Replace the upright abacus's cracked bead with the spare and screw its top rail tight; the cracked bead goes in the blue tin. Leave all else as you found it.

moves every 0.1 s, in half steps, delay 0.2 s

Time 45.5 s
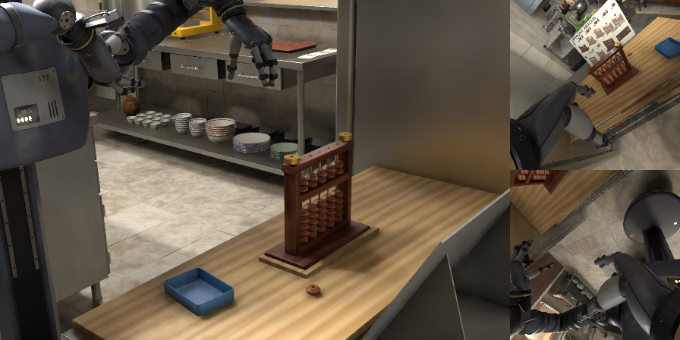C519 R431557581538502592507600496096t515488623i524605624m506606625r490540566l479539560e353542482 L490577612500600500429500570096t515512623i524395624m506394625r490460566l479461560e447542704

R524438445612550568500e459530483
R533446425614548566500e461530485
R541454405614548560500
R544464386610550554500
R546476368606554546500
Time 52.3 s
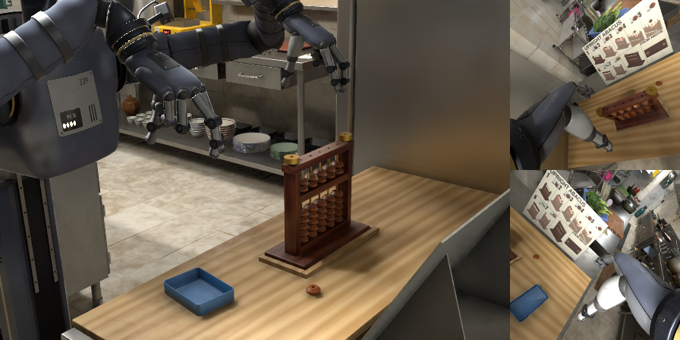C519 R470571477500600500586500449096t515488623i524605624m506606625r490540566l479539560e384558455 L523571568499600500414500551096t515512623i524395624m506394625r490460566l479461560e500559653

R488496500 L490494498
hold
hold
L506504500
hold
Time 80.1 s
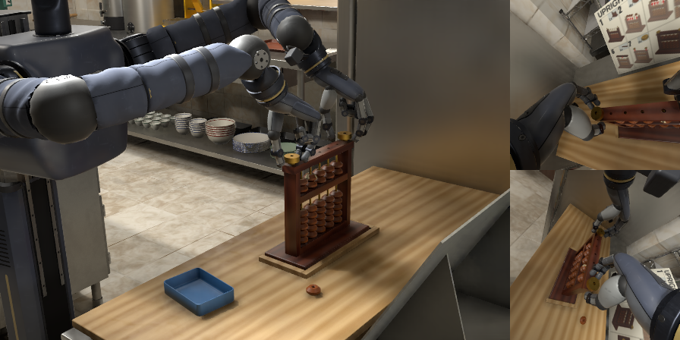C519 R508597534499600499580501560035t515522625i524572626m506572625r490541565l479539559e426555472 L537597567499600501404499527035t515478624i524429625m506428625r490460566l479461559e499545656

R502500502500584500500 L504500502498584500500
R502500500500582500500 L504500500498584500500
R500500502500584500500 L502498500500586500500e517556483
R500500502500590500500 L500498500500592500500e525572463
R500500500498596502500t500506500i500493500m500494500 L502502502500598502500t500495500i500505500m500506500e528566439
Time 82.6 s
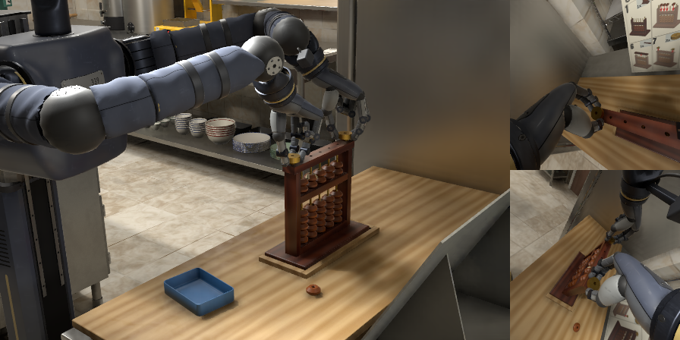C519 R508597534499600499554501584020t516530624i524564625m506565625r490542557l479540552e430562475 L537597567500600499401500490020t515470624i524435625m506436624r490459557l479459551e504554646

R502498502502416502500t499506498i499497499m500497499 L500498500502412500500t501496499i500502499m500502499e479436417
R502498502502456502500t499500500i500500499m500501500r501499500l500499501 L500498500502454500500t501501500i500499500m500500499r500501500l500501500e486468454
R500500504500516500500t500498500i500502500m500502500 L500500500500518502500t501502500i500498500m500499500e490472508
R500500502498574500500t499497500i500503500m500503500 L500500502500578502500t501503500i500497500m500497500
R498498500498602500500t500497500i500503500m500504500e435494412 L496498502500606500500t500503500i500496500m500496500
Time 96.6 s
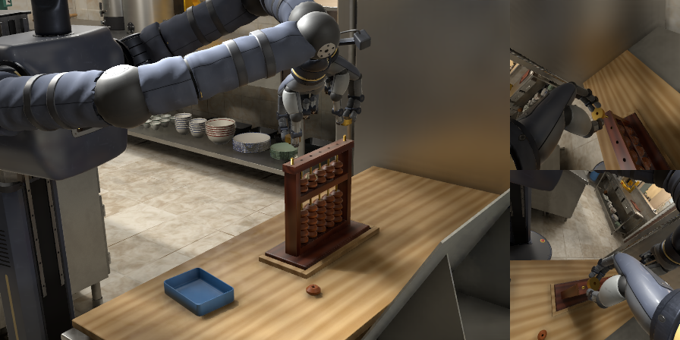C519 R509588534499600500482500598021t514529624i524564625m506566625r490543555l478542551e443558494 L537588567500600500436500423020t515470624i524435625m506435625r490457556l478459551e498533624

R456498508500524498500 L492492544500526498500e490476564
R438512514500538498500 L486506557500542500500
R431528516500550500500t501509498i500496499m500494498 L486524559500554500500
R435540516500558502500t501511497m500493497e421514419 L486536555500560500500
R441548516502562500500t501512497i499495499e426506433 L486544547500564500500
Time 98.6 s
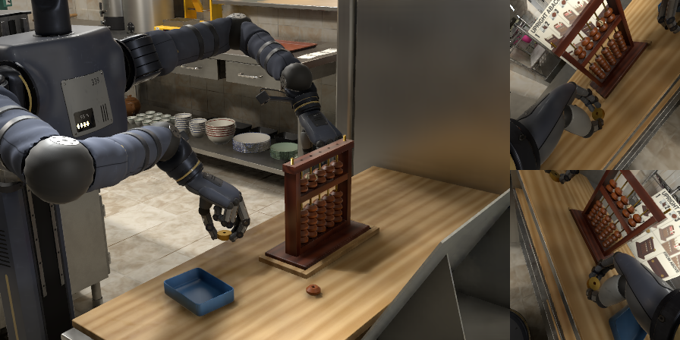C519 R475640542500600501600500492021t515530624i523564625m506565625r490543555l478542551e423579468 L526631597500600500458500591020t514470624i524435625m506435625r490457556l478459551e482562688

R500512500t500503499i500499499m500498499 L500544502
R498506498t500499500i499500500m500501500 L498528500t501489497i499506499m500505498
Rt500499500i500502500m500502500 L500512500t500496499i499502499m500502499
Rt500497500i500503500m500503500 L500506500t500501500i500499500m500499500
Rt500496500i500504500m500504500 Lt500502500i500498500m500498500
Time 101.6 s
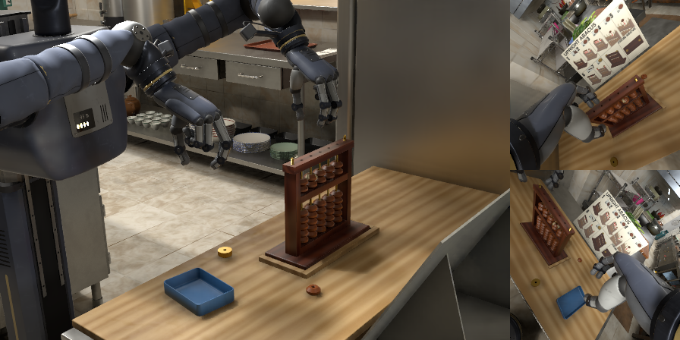C519 R469590515500600500596500473041t515519624i523574625m506574625r490541566l479539560e398552455 L520587563500600501429499570044t515483624i524424625m506423625r490460566l478461559e496539658

R498500502 L504514486
hold
hold
hold
L498518498
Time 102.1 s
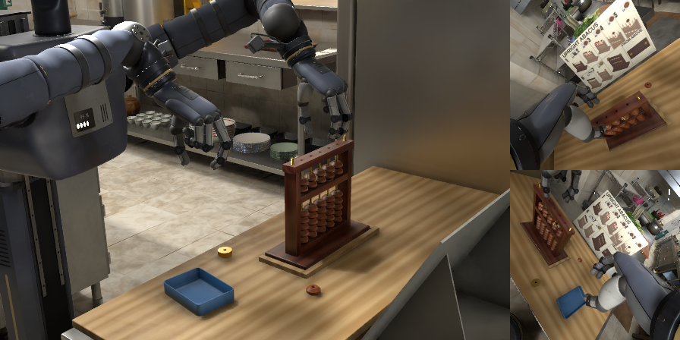C519 R469590515500600500596500473041t515519624i523574625m506574625r490541566l479539560e398552455 L524590551500600500424500566044t515483624i524424625m506423625r490460566l478461559e498537648

L498534498
L498540498
L500536500
L500532500
L500522500t500496500i500504500m500504500
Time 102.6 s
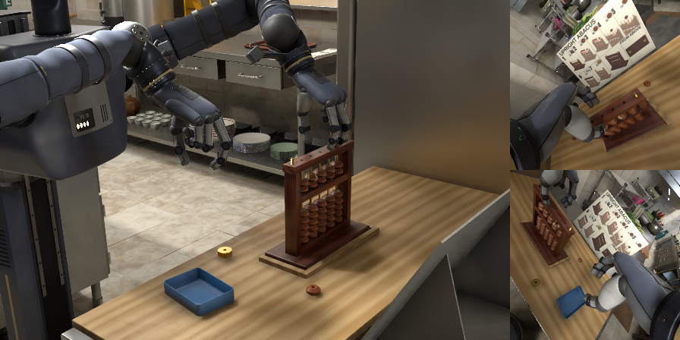C519 R469591515500600500596500473041t515519624i523574625m506574625r490541566l479539560e398552455 L523596551500600500425500566044t515483624i524424625m506423625r490460566l478461559e499540648

L498512500t500488500i500512500m500511500
L500506500m500511500
Lt500490500i500512500m500512500
Lt500500501i499500500m500505500
Lt501498499i499502499m500500499
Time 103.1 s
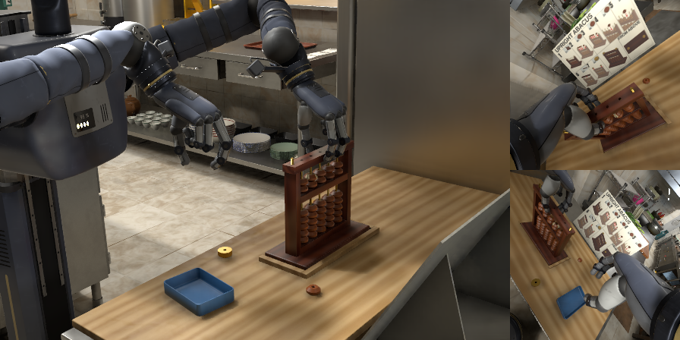C519 R469590515500600500596500473041t515519624i523574625m506574625r490541566l479539560e398552455 L523601551500600500425500566027t515474624i524433625m506432625r490460566l478461559e500542647

Lt501490497i499504498m500502498r500500498l501500499
Lt502483495i499507498m500505497r500500497l501500497
L498498500t502483495i499508498m500507497
L498490500t501484496i499509498m500508498r500500497
L500480500r500500497l500500498
L500470500l500500498e494482500
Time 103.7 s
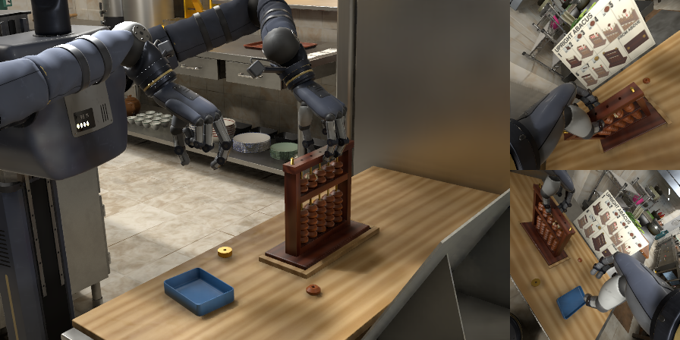C519 R469591515500600500596500473041t515519624i523574625m506574625r490541566l479539560e398552455 L523602551500600500425500566023t515473624i523435625m506434625r490460564l479461557e500542647

L500466500r500500497l500499498
L500464500
L500466500m499507497r500499497l500499498
L500478500
hold
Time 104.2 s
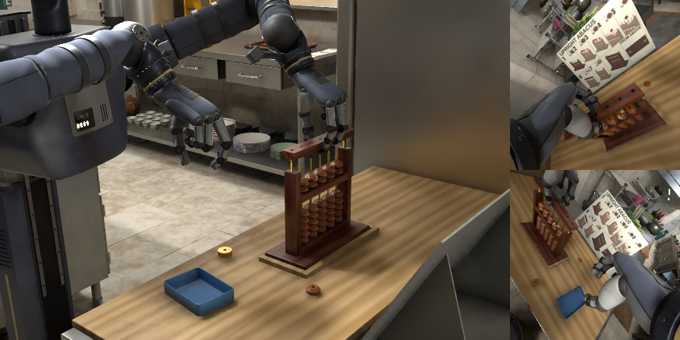C519 R469590515500600500596500473041t515519624i523574625m506574625r490541566l479539560e398552455 L523594551500600500425500566023t515473624i524435625m507435625r490460560l479460554e499539648

Lr500499498l500499498
hold
hold
R514496510t501502500m500499500 L504486508r499499499
R533490519498502500500t501507500i500497500m500497500r500500499l500500499 L509472520
R555486532498504502500t500502500i500499500m500499500r500499500l501500500e563478532 L522472545
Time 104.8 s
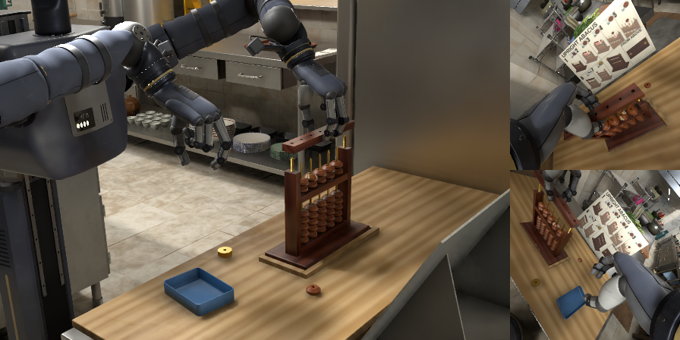C519 R469591515500600500596500473041t515519624i523574625m506574625r490541566l479539560e398552455 L523591551500600500425500566023t515473624i524435625m506435625r490458556l478458551e499538648

R571484542496506502500t500506499i500496499m500497499r500500499l500500499e578472545 L534480571
R582482549496508500500t500498500i500501500m500501500r500500501l500500501e586474557 L543488587e480516573
R584484551496510500500e586478565 L547494592e479522575
R584490551494512502500t500496501e584482571 L547498594e478528573
R584494551494512500500e581486577 L547500592e476530567
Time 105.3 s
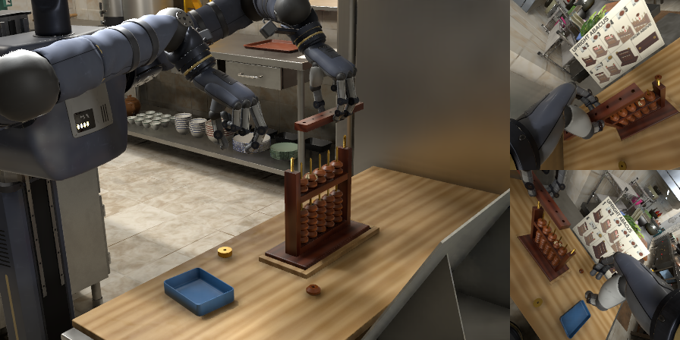C519 R486587525499600498595501468034t515523624i523572625m506572625r490540566l479539559e415547465 L531586567500600500425500566023t515473624i524435625m506435625r490458556l478458551e495540660

R586500551494512500500e573492580 L547502592e476530559
R584506549496510500500e565496582 L549504592e476530553
R580510547496508500500 L551508592e476528547
R569514542496508500500 L549510590
R549520530 L547514584
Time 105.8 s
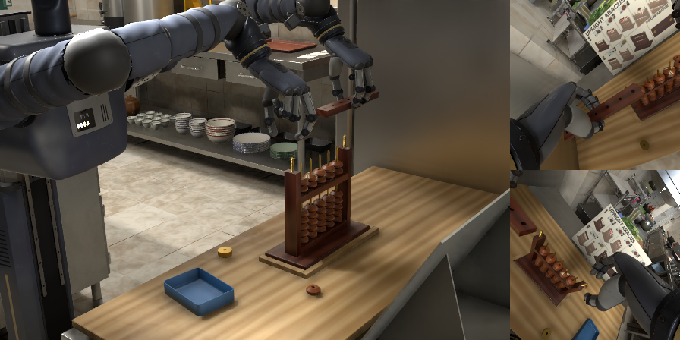C519 R509586539496600493591501458038t515520624i523573625m506573625r490540566l479539560e436543487 L544586593500600500425500566023t515473624i524435625m506435625r490458556l478458551e488548678

R529522517500502498500 L545516579
R512514504 L534514559
L521510539
R500500498 L511504520
hold
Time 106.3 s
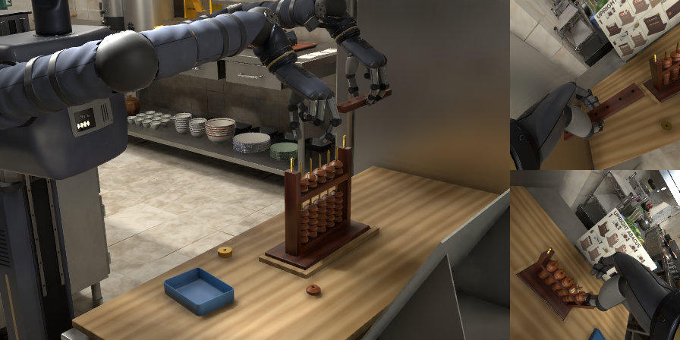C519 R519591545495600492589500455038t515520624i523573625m506573625r490540566l479539560e444546500 L555590612500600500425500566023t515473624i524435625m506435625r490458556l478458551e483555687

hold
hold
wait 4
L498498498
hold
hold
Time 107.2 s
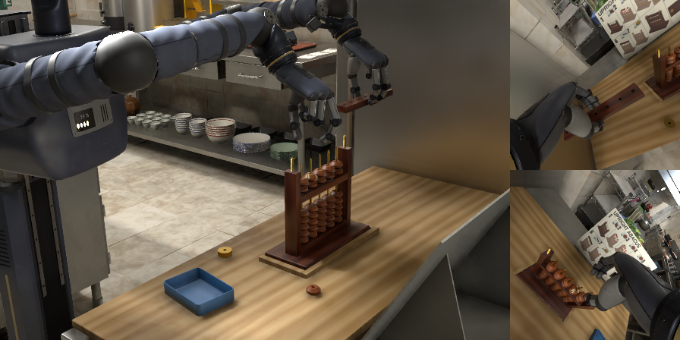C519 R519591545496600492589500455038t515520624i523573625m506573625r490540566l479539560e444546500 L556591615500600500425500566023t515473624i524435625m506435625r490458556l478458551e483556687

L500498500
hold
R498508500
R496526500
R496542498
R498552498
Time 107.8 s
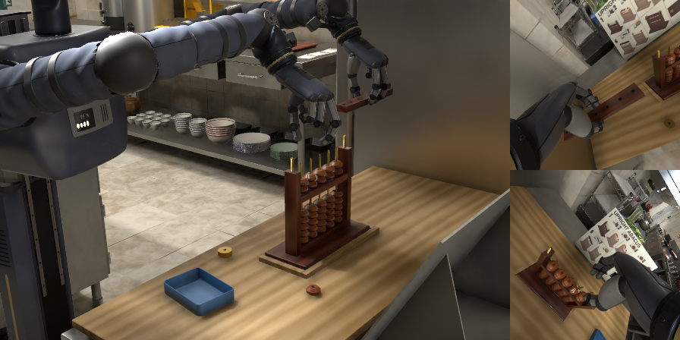C519 R518592545496600492589500455038t515520624i523573625m506573625r490540566l479539560e444546500 L556590615500600500425500566023t515473624i524435625m506435625r490458556l478458551e483555687

R500556500
R500556500e504524498
R498548502e502518498
R498534500 Lt500484496i499508498r500499500
R500518500t500509500i500493500m500492500
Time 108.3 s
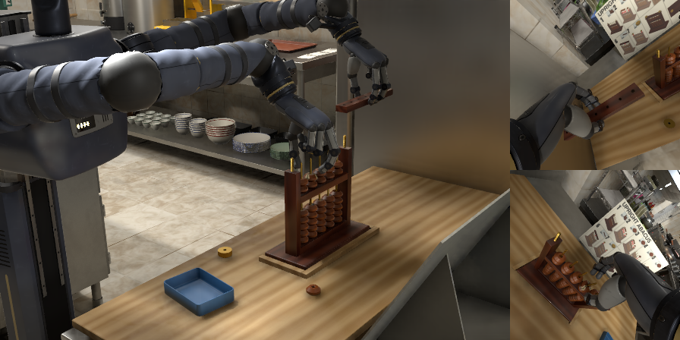C519 R518606545496600492589500455038t515520624i523573625m506573625r490540566l479539560e445553498 L556591615500600500425500566023t515473624i524435625m506435625r490458556l478458551e483556687

R500508500t500513500i500489500m500489500
R498504500t500512500i500489500m500489500
Rt500502500i500499500m500499500
Rt501504498i500500499m500500499r500500498l500500498
Rt501509497i499498499m500498498r500500497
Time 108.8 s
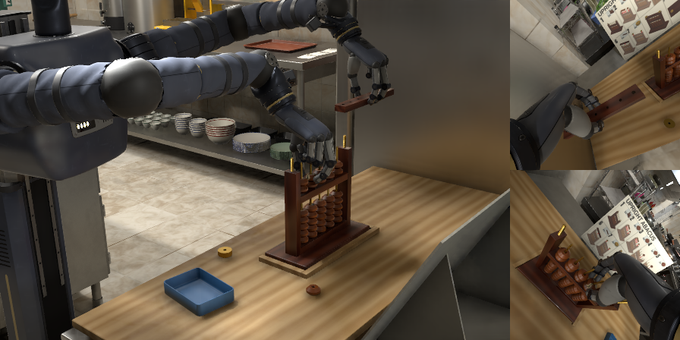C519 R518610545496600492589500455020t515529625i524564626m506563625r490540566l479539560e445556498 L556590615500600500425500566023t514473624i524436625m506435625r490457556l478458551e483556687

Rt501510497i499496499m500496498l501500497
Ri499494499m500495499r500500497l501501497
R500492498r500500497
R500480498l500500498
R500470500t501510498r500500497l500500498 Lt502484496
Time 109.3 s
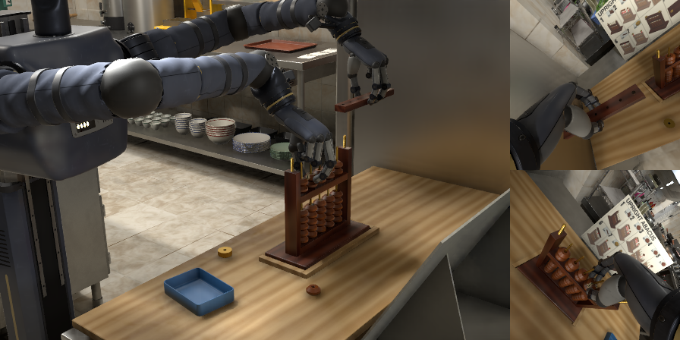C519 R518610545496600492589500455019t515531624i523565625m506563625r490540563l479540556e445556498 L556590615500600500425500566023t514473624i524436625m506435625r490457556l478458551e483556687

R500464500l500500498
R500468500
R500484500r499501497l500501498
hold
hold
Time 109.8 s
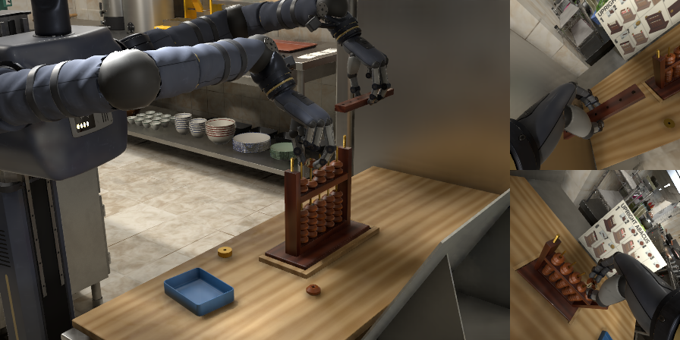C519 R518603545496600492589500455018t515531624i523565625m506563625r491540559l479540554e444552498 L556590615500600500425500566023t514473624i524436625m506435625r490457556l478458551e483556687

R500482500r500501499l500501499
R500464500
R500456498
R498458494t500510497r500501499l500500499e492474498
R487464478
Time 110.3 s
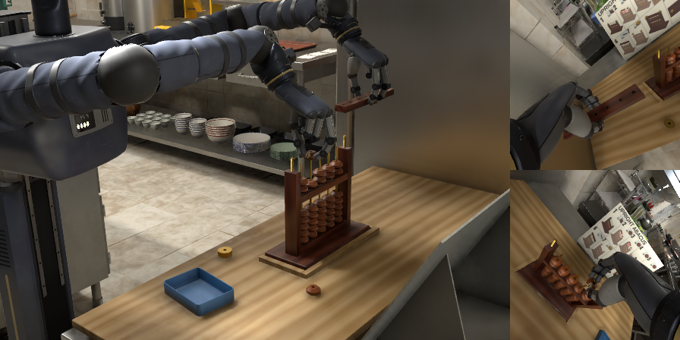C519 R518599545496600492589500455018t515531624i523565625m506563625r490542557l478542552e444551499 L556590615500600500425500566023t514473624i524436625m506435625r490457556l478458551e483556687

R477472457500498500500
R464484433502496500500
R451492418504494498500 Lt503484496
R443506414504494498500e433506410
R437520418502494500500e429510416
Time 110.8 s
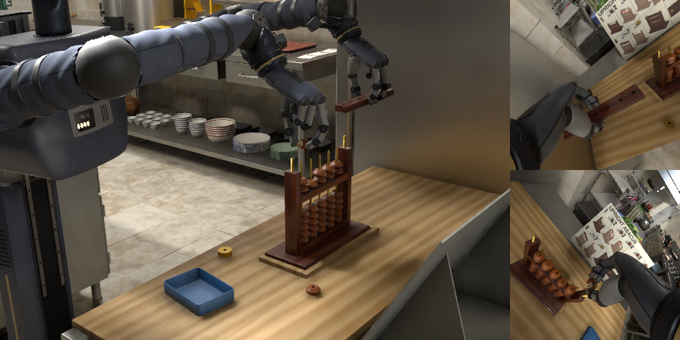C519 R512590534497600493590500457018t515531624i523565625m506563625r490543556l478542551e439546490 L556591615500600500425500566023t514473624i524436625m506435625r490457556l478458551e483556687

R432538432502492500500e429522424
R428552446504492500500
R427564462504492500500
R427570474504492500500
R425572483504492500500
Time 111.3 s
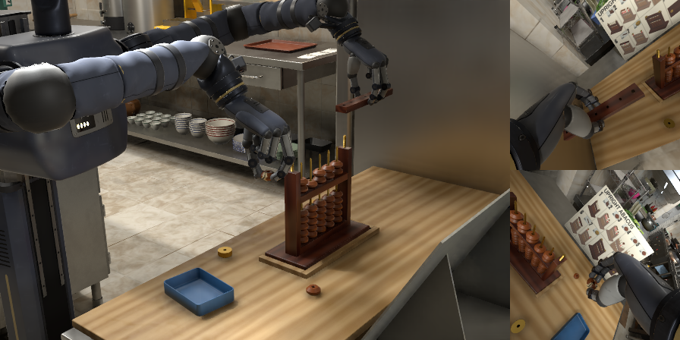C519 R495599515499600496593500463018t515531624i523565625m506563625r490543556l478542551e420551467 L556590615500600500425500566023t515473624i524435626m506435625r490457556l478458551e483556687

R423570485502492500500e435534462
R421568481502492500500 Le498492500
R423566475504494500500
R427564470504494500500
R435564470502494500500
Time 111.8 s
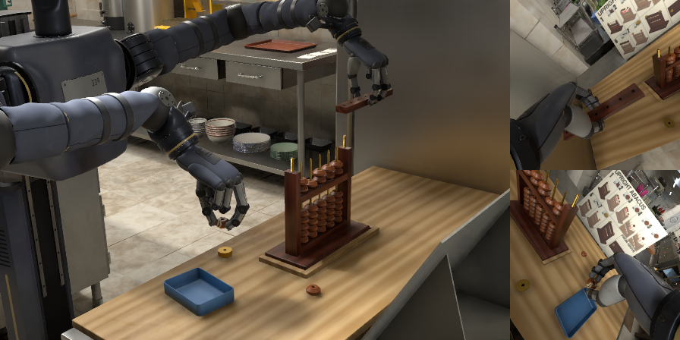C519 R474619510500600498595500470018t515531624i523565625m506563625r490543556l478542551e402562455 L556590615500600500424500566023t515473624i524435626m506435625r490457556l478458551e483555687

R457554477
R478540487
R492522496
Rt502509497i499494498
hold
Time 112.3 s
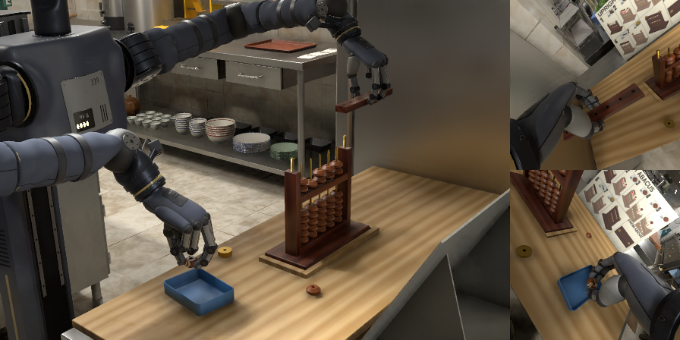C519 R462633504500600500596500473018t515531624i523565625m506563625r490543556l478542551e385571450 L556590615500600500425500566023t515473624i524435626m506435625r490457556l478458551e482555687

hold
hold
R500520500
R502540500
R502548500 Lt501484495
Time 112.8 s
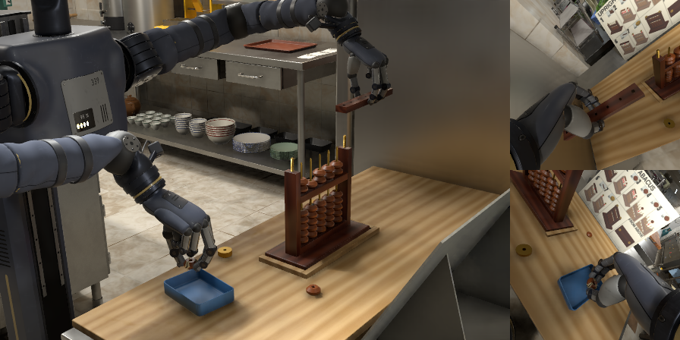C519 R462633504500600500596500473018t515531624i523565625m506563625r490543556l478542551e385571450 L556590615500600500425500566023t515473624i524435626m506435625r490457556l478458551e482555687

R500548500e506518502
R500538500
R500526502t500507499i500496499m500497499
R500514502t500502500i500499500m500499500
R500506500t500499500i500501500m500501500
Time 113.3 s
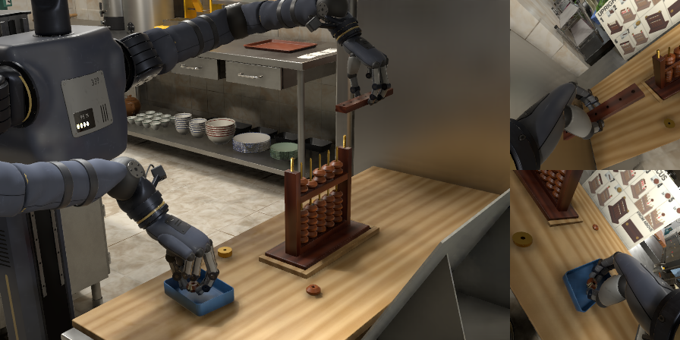C519 R463644504500600500596500473018t515531624i523565625m506563625r490543556l478542551e387576451 L556590615500600500425500566023t515473624i524435626m506435625r490457556l478458551e482555687

Rt500498500i500502500m500502500
Rt500497500i500503500m500504500
Rt500496500i500504500m500505500
R498496500t500495500m500505500r500500503l500499504
R498480500m500504500r500499504l500499503
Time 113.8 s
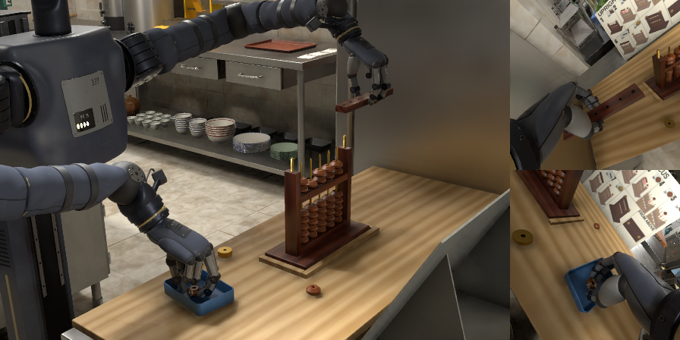C519 R463646504500600500596500473024t515528624i524567625m506566625r490543556l478542551e387578451 L556590615500600500425500566023t515473624i524435626m506435625r490457556l478458551e482555687

R500462500i500501500r500498507l501498506
R502448500i500501500r500499504l501500503
R506442500500498500500t500496500i500504500m500504500r500501504l500500503
R524452499500496500500i500504500r500500502l500500502
R544468498500492500500r500500502e526476503
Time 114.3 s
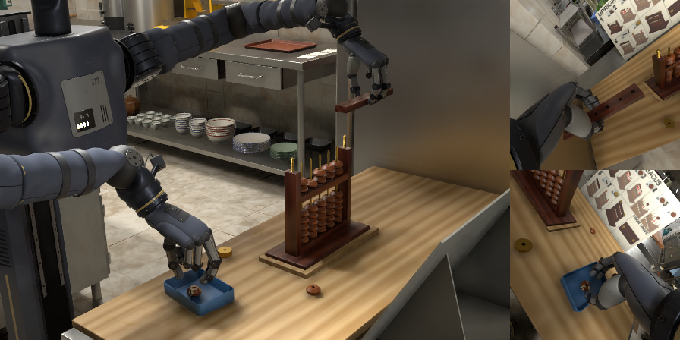C519 R463638504500600500596500473032t515523624i524570625m506571625r490541562l479540556e386574451 L556590615500600500425500566023t515473624i524435626m506435625r490457556l478458551e482555687

R572486500500486500500e546482508
R592500497500482500500r500499501l501500501e559492514
R604506498500480500500r500499501e565498518
R606508498500478500500r500499501e569498524
R606506498500478500500l500499501
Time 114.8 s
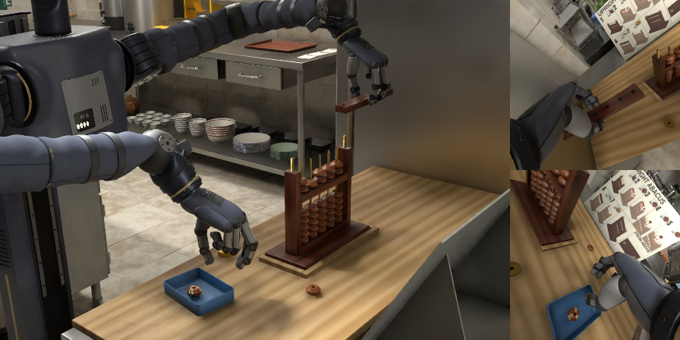C519 R480632504500600500599500484040t515520624i524574625m506574625r490541565l479540559e395569453 L556591615500600500425500566023t515473624i524435626m506435625r490457556l478458551e482555687

R604504496500478498500
R600508497500480498500
R590516497500484498500
R564524498500490498500
R538526499500494498500
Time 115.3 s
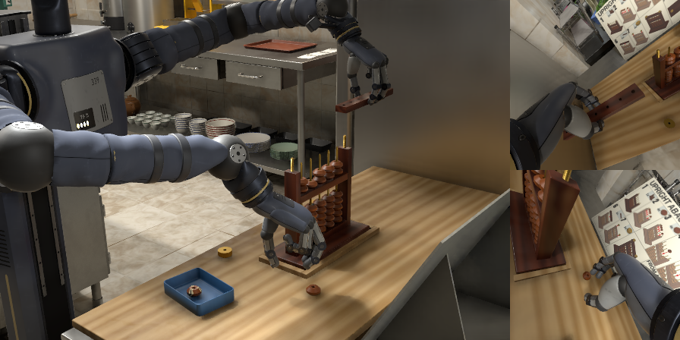C519 R506634504499600500600501503040t515520624i524574625m506574625r490540566l479539560e414570461 L556590615500600500425500566023t515473624i524435626m506435625r490457556l478458551e482555687

R516516499e512506510
R502506500e506498504
hold
hold
hold
